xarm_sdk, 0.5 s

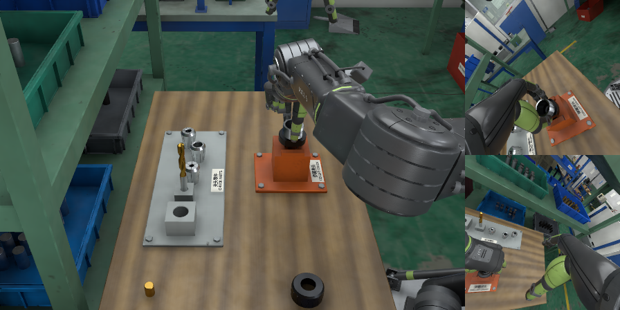R 425 39 305, 0 0 -100, 100 0 0, 96, tips 15 -12 123, 23 106 124, 6 106 125, -10 40 66, -21 39 60. L 395 136 117, 1 -3 -100, -40 92 -3, 31, tips 16 -24 124, 25 -70 125, 7 -70 125, -10 -43 56, -22 -42 51. Base. Camera 191 888 655, 32 -72 -62, -92 -40 0
right.set_servo_cartesian([425.1, 39.1, 305.0, -179.9, 0.1, 90.0])
right.set_gripper_position(850)
right.move_thumb(15.1, -12.3, 123.0)
right.move_index(23.2, 105.5, 124.3)
right.move_middle(6.1, 106.1, 125.3)
right.move_ring(-10.0, 40.1, 66.2)
right.move_little(-21.3, 39.2, 59.5)
left.set_servo_cartesian([395.5, 136.2, 117.3, -178.4, -0.1, -156.5])
left.set_gripper_position(274)
left.move_thumb(16.3, -24.1, 124.2)
left.move_index(24.9, -70.1, 125.5)
left.move_middle(6.6, -70.0, 124.7)
left.move_ring(-10.4, -43.1, 55.6)
left.move_little(-21.9, -41.5, 50.7)
base.move(0.0, 0.0, 0.0)

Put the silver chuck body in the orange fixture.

right.set_servo_cartesian([424.9, 39.2, 305.1, -179.9, 0.0, 90.0])
right.move_thumb(14.9, -11.9, 123.1)
right.move_index(23.1, 105.6, 124.3)
right.move_middle(6.2, 106.2, 125.3)
right.move_ring(-10.4, 40.3, 65.9)
right.move_little(-21.1, 38.9, 59.2)
left.set_servo_cartesian([396.0, 136.8, 106.3, -178.5, 0.0, -156.5])
left.set_gripper_position(144)
left.move_thumb(18.4, -54.0, 113.2)
left.move_index(21.8, -52.2, 120.4)
left.move_middle(6.1, -56.2, 120.1)
left.move_ring(-10.7, -43.4, 55.4)
left.move_little(-21.5, -41.5, 50.7)
